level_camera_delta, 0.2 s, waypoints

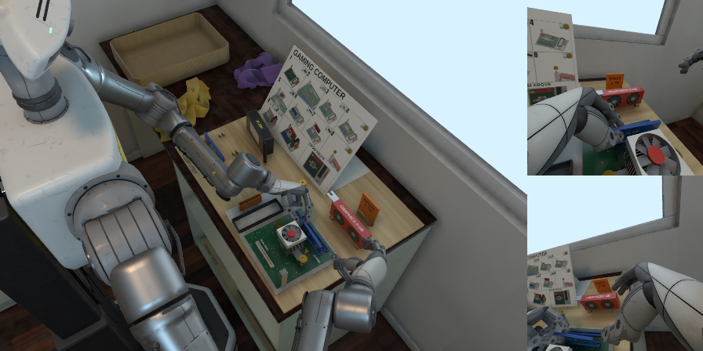R 220 947 491, -29 64 71, 92 0 38, 69, tips 12 8 134, 26 94 136, 7 94 135, -11 43 71. L 114 1052 644, 31 77 -56, -87 -1 -49, 2, tips 17 -41 134, 26 -58 136, 8 -59 135, -11 -47 60. Base. Camera 1133, 0 79 61, 100 0 0

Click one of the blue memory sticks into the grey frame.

R500500500500500500500t500500500i499501500m500501500r500500500 L500502500501498495498t502482494i498509496m499509495r500501500 B500500500
